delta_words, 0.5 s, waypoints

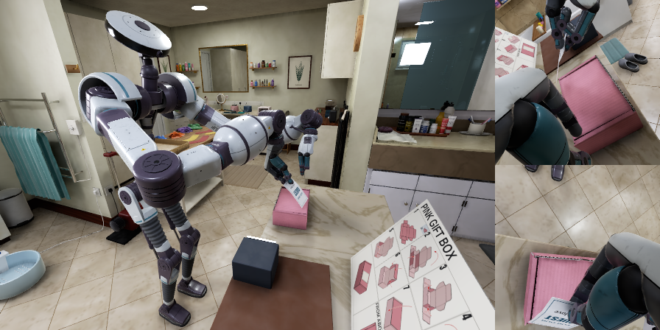R 153 401 798, 60 72 -34, -43 65 63, 0, tips 21 52 152, 25 65 154, 9 56 78. L 257 434 980, 0 100 1, 27 -1 96, 11, tips 21 -35 153, 23 -80 155, 9 -54 93. Base. Camera 585, -1 38 93, 100 3 0

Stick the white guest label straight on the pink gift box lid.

R right 18 down 6 away 31 tipaway 1 ccw 11 tipleft 1t504516494i503483493m500500500 L right 0 open 1t501501501i499500500m500500501 B500500500
